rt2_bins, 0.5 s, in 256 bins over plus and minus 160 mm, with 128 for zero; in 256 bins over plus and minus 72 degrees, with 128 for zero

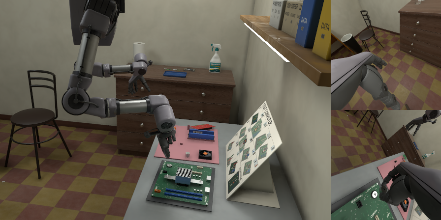R 299 -294 78, 27 -7 -96, -10 99 -10, 7, tips 15 31 124, 22 61 125, 5 45 64, -12 42 57, -28 40 52. L 218 359 139, 39 2 -92, 69 -67 27, 96, tips 15 12 123, 26 -105 124, 5 -106 125, -16 -106 122, -40 -102 103. Base. Camera 143 -1356 713, 12 92 -38, 99 -11 4

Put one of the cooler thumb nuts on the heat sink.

0 123 58 131 134 153 179 255 128 132 127 127 124 127 128 128 128 128 128 127 128 128 127 128 128 128 128 128 128 0 128 128 128 128 128 128 128 128 128 128 128 128 128 128 128 128 128 128
